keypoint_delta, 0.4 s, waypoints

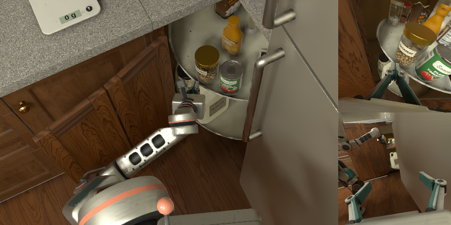R 234 1491 -17, -24 7 97, 97 -2 24, 144. L -22 1341 729, 14 59 80, 99 -5 -13, 0. Camera 1724, -7 90 42, 100 8 0

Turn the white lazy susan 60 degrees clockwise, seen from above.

R500500500496501499505501501 L503481467506499499497500501
